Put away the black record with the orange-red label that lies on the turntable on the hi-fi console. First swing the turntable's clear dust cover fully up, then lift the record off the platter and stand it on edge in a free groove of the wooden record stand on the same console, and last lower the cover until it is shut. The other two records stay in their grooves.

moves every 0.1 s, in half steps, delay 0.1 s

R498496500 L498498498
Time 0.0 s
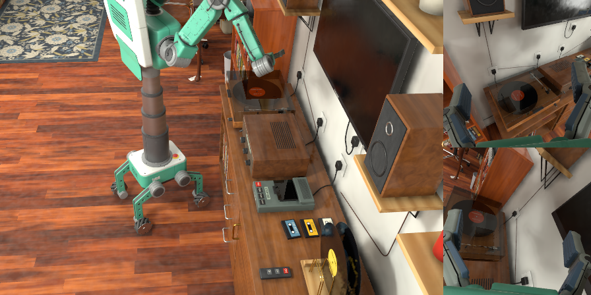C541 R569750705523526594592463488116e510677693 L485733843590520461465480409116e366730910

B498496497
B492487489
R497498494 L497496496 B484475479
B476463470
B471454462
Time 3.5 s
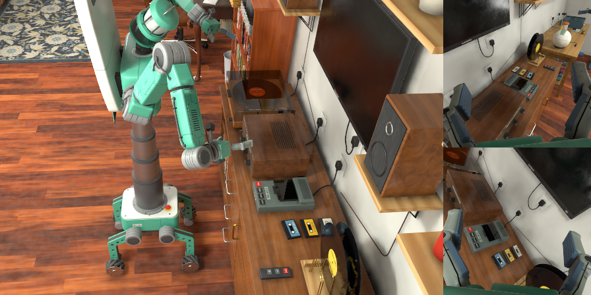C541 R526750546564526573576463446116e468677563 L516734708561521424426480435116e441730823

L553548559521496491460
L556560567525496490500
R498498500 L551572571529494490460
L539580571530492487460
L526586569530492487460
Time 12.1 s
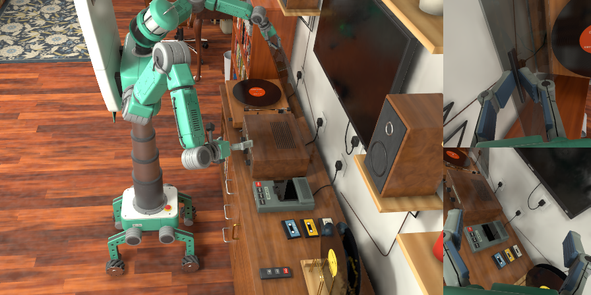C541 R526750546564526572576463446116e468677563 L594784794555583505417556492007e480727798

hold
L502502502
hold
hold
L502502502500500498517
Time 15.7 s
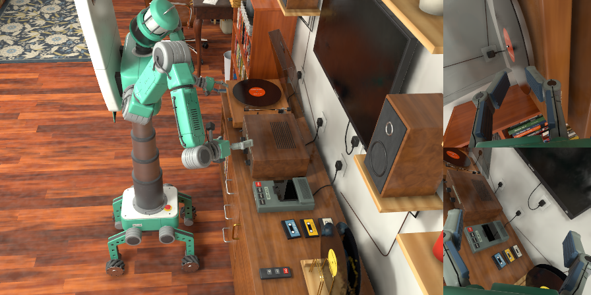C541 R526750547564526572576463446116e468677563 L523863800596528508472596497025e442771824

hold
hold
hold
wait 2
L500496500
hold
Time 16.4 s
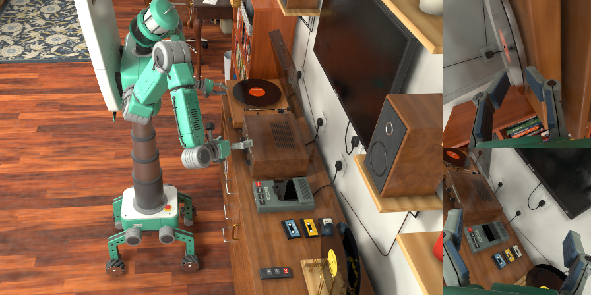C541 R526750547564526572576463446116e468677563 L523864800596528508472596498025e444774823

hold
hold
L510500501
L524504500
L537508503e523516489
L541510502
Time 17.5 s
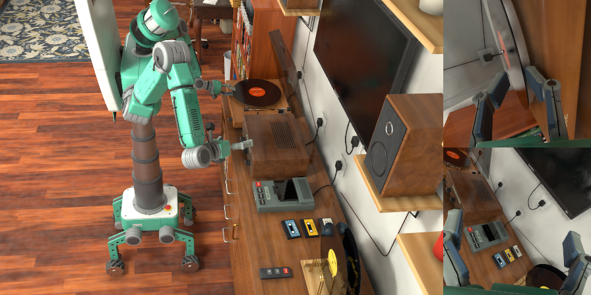C541 R526750547564526572576463446116e468677563 L535867801596528508472596498024e451776819

hold
L500498500
hold
L498498500500500500476
hold
hold
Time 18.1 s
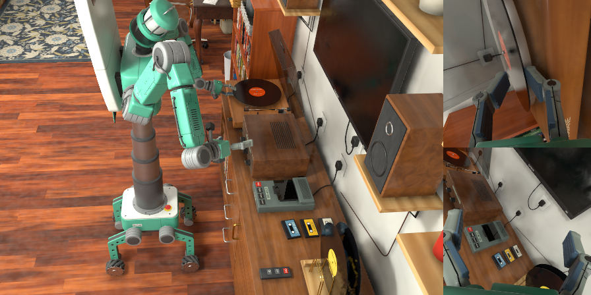C541 R526750547564526572576463446116e468677563 L536867801596528508472596498024e451776819

hold
hold
hold
L498492498500500498500
L498476498501500490500
L498458500501500480500
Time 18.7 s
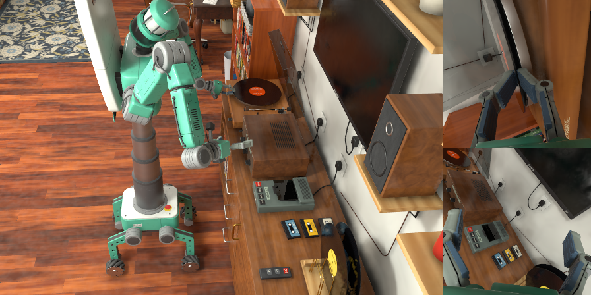C541 R526750547564526572576463446116e468677563 L536867801596528508472596497003e451777819

L494438499502500471500
L488424498503500467500
L482412499504500469500
L475408498502500473500
L465404497501500482500
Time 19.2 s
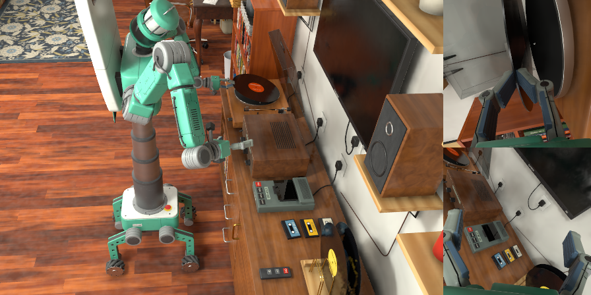C541 R526750547564526572576463446116e468677563 L534851801599505509495600499003e447774822

L459404494499500490500
L467400485490500503500
L480400475482500513500
L493404467476502518500
L501410464472504518500
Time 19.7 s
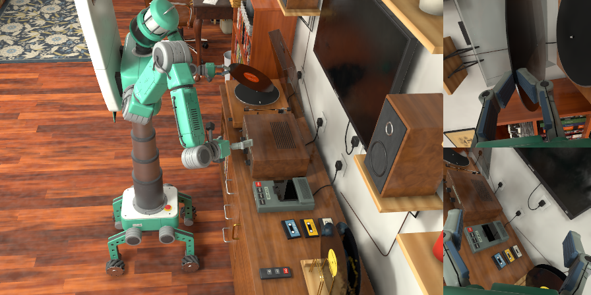C541 R526750547564526572576463446116e468677563 L526827798599504509496600493003e426762828

L505416465471504520500
L503424467469502521500
L505430467469502521500
L507436467469502523500
L513442462469502523500
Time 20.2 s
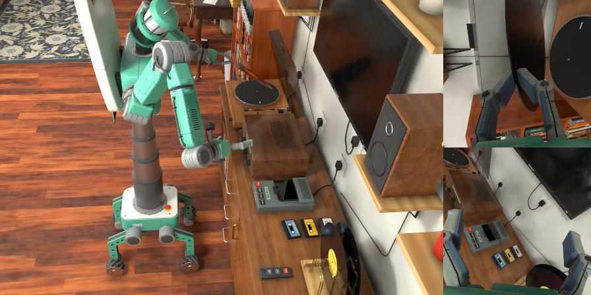C541 R526750547564526572576463446116e468677563 L527806790596526503476591467003e409758828

L518446455469502521500
L524450444469504521500
L529454433469504521500
L534460418469502523500
L541466409469502523500
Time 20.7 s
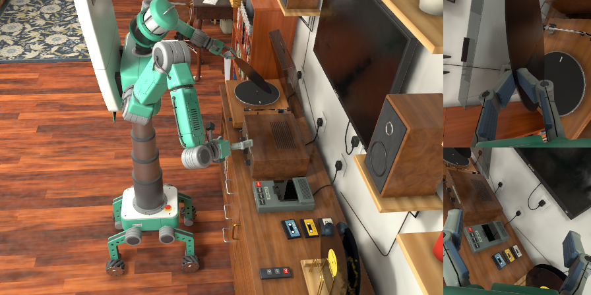C541 R526750547564526572576463446116e468677563 L533793777589545490458572445003e416756829

L553472407469502523500e615480487
L564478410471502520500e618480477
L571486417472502518500e618482466
L577486422474502518500e615482459
L582490427474502518500e607488456
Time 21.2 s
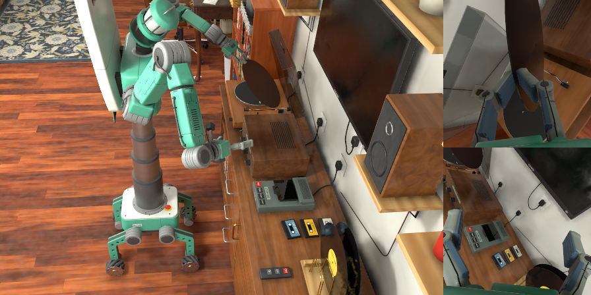C541 R526750547564526572576463446116e468677563 L548788754578558476445545430003e444750825

L587492429474502518500
L587496433472502518500
L586496437474502518500
L579496444476502516500
L566496452480502513500
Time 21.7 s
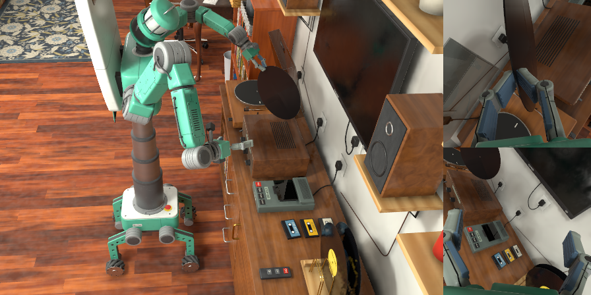C541 R526750546564526572576463446116e468676563 L572787735566564460437516424003e471746811

L537498474487500506500
hold
hold
L495496507
L497496505500500500500 B500499499
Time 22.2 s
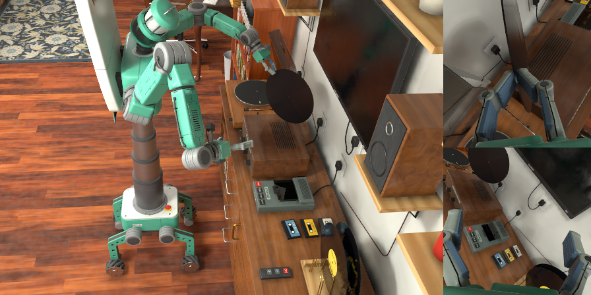C541 R526750546564526573576463446116e468676563 L581787728561564453436505423003e479747804

B500492491
L498496500 B499480476
B498466459
B496454445
B495446436
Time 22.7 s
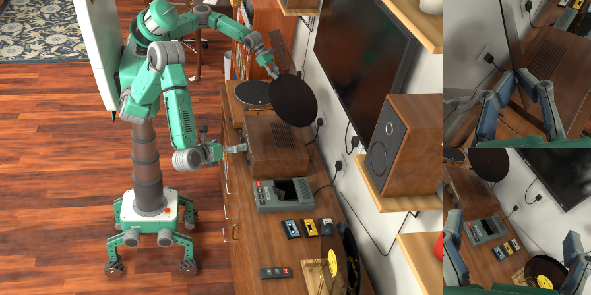C541 R518749536568527568572462442116e461677552 L585787714558563449431504428003e489747792

B495443431
B495445432
B496452439
B496463451
B498476466
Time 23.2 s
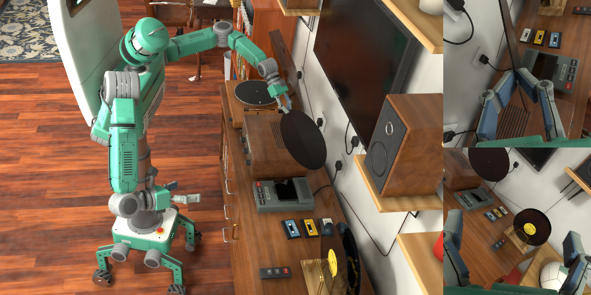C541 R482752481583525550556464426116e432677516 L589786639544565438416506446003e515746743

B499488482
B503493488
B509487479
L500500502498500500500 B518474463
L495496481 B525462448
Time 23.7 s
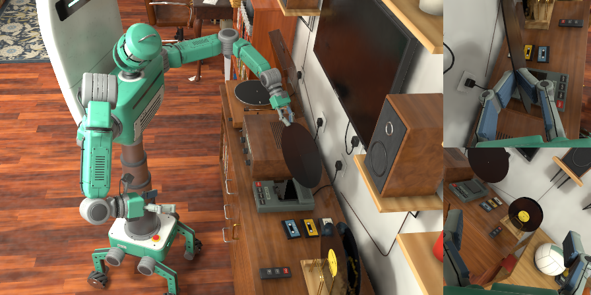C541 R468749473587526542550462422116e421675510 L589787620539563433412504453003e523747728

B529453438
B530450433
B530451432
L490490499 B527459439
B523468449
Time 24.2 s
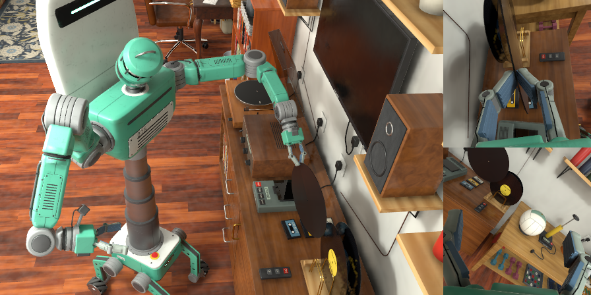C541 R439751434594526523531464412116e400678480 L589787551523565427404505474003e549746672

B516479463
B508491481
hold
hold
hold
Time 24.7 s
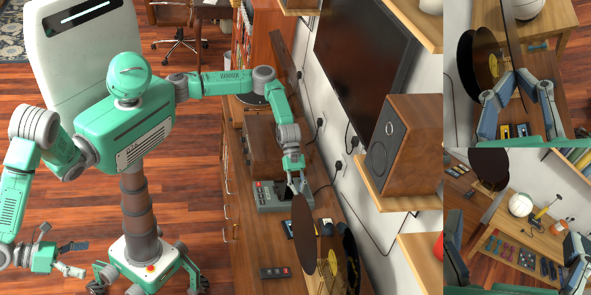C541 R422751421596526512521463409116e391675475 L584786520515564425401505485003e558747647

hold
hold
hold
hold
hold
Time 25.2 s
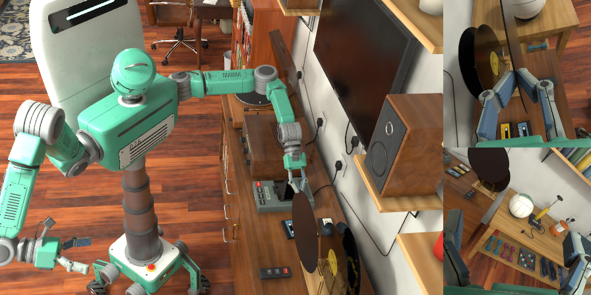C541 R423750422596526512521463410116e390676473 L584787522515564425401504485003e558747646

hold
hold
L517498506 B500500500
L533500507498502500500
L553502506498504502500
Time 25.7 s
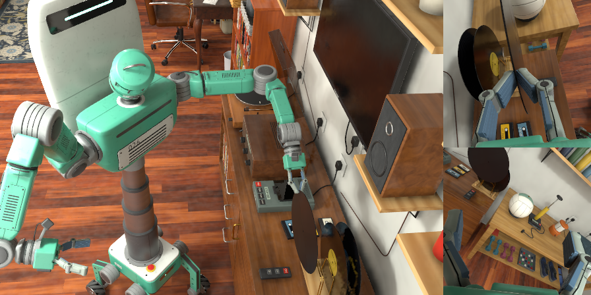C541 R422750422596526512521463410116e390676473 L585787522515564425401505485003e558747646

L570504506498504502500
R498498502 L578504507498504502500
L574506509498502502500
L562502509498502502500
L543500506
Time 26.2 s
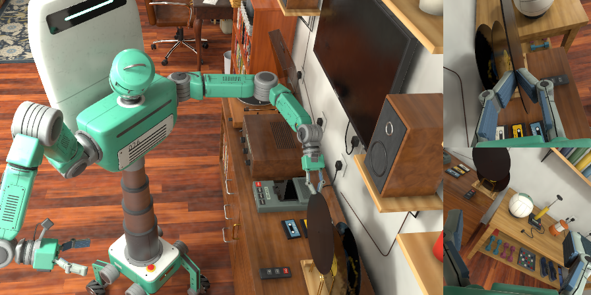C541 R422751422596526512521463410116e389676473 L603789523510564424401502488003e559752640

L521498503498500500500
hold
L498494502
hold
hold
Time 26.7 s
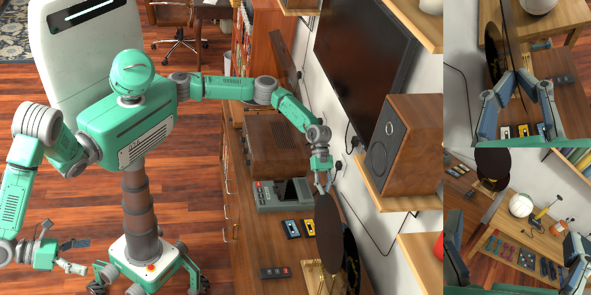C541 R422750422596526512521463410116e389676473 L609789523509564424401501489003e559754637

L500498498500504500500
L499498494
L493500491498502500500
L489504492
L489506492
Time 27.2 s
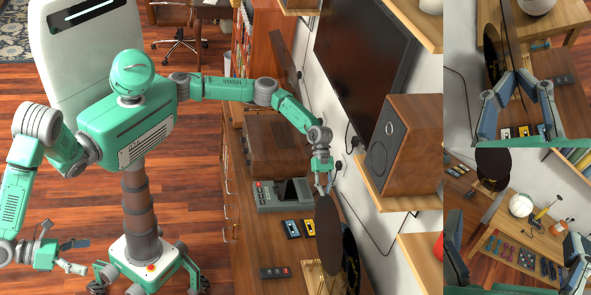C541 R422751422596526512521463410116e389676473 L609790521507564424400501491003e559754635

L491504491
L493506493
L495508493
L497510492
L499510492
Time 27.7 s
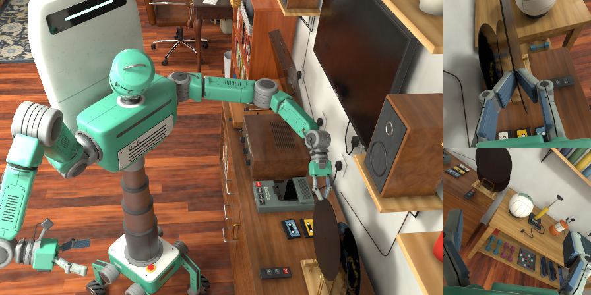C541 R422750422596526512521463410116e389676473 L607793518507564424400501491003e559756633

L499514494
L499516494
L497510496
hold
hold
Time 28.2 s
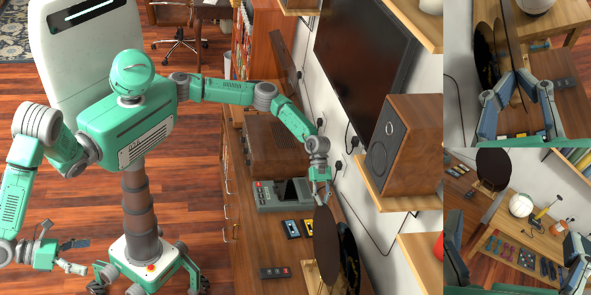C541 R422751422596526512521463410116e389676473 L607797516507564424400501491003e558758630

hold
hold
hold
L499496506
hold
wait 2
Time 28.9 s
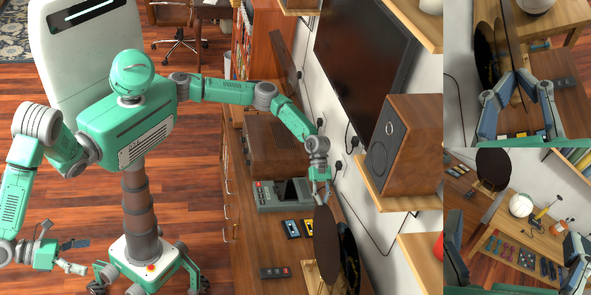C541 R422750422596526512521463410116e389676473 L607797517508564424400501491003e558758631

L499518494
L500544486
L500572484
L498582488
L497586496
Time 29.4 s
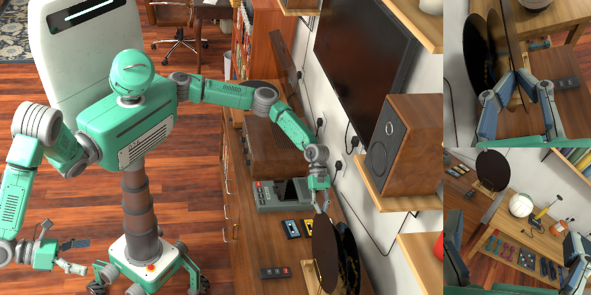C541 R422751422596526512521463409116e389676473 L607808513507564424400500491003e558762627

L498574502
L499550506
L499526504
L499512504502500500500
hold
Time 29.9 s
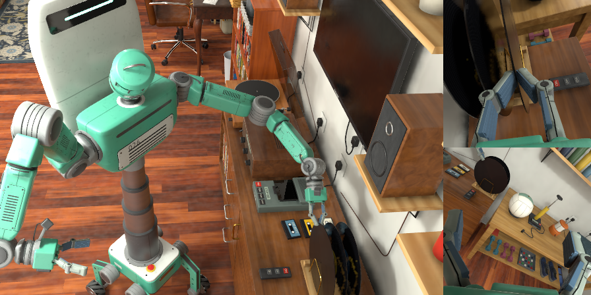C541 R422750422596526512521463410116e389676473 L608822513508563423400501491003e556772624

hold
hold
L498504502504502501518
hold
hold
L498502502502500500500
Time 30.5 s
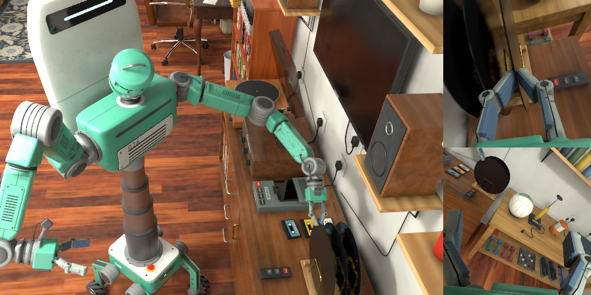C541 R422750422596526512521463410116e390676472 L607822513507564423400500491007e556772623

hold
hold
L498488514
L496476527
L495460545
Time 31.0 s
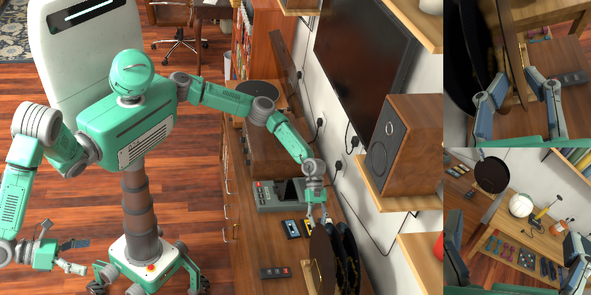C541 R422751422596526512521463410116e389676473 L607823514507565424400501491024e556772624

L493442562
L492428570501502496500
L489412564507504491500
L486404559512506484500
L484400557515508480500
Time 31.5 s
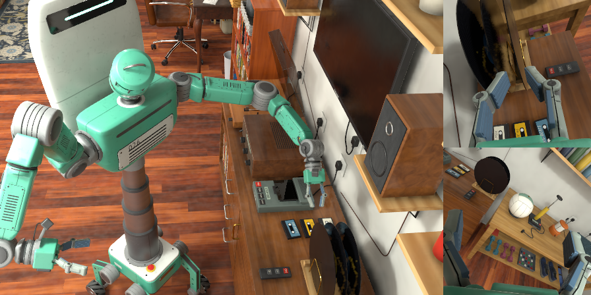C541 R422750422596526512521463410116e389676473 L606808528509566425400504492024e558762642

L483416561519510475500
L479440566520512471500
L480464570522512469500
L480478572522512471500
L480484572522512471500
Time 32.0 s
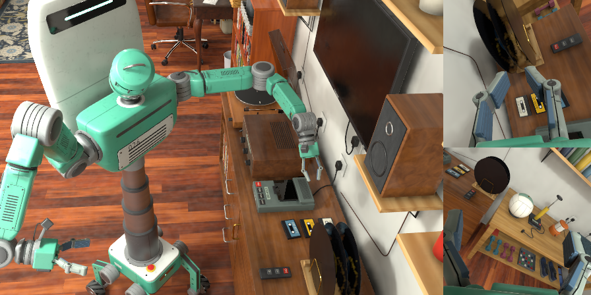C541 R422750422596526512521463410116e389676472 L601790544520574435404528503024e556747657

L480484572522512469500
L480478572522512469500e483494549
L480474572522512471500
L480470572522512471500
L480468572522510469500
